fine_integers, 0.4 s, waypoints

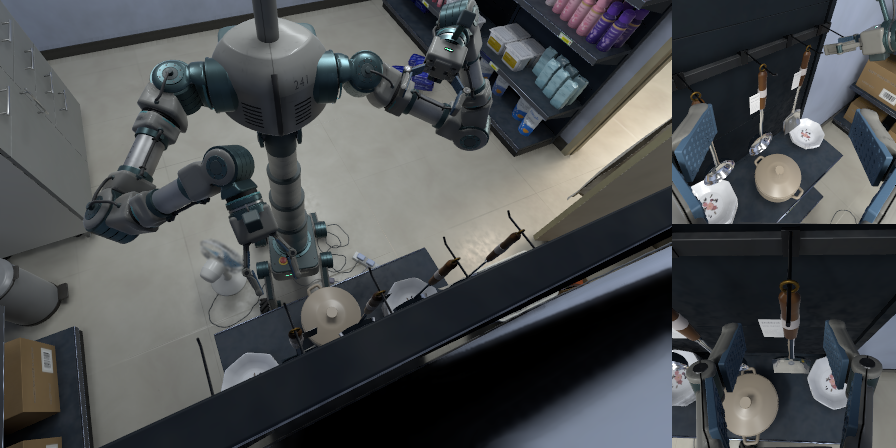R 550 -47 1359, 80 24 -56, 28 -96 -1, 60. L 294 286 1501, 82 -52 -24, -51 -86 9, 96. Camera 766 -17 1944, -47 15 -87, 19 98 6
54985,-4728,135922,-26267,-3685,-14029,6003,29400,28574,150138,21422,-5137,16387,9599

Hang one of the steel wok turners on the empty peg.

55878,-4569,135565,-26643,-3216,-14081,6000,29330,28488,150174,21411,-5167,16403,9600
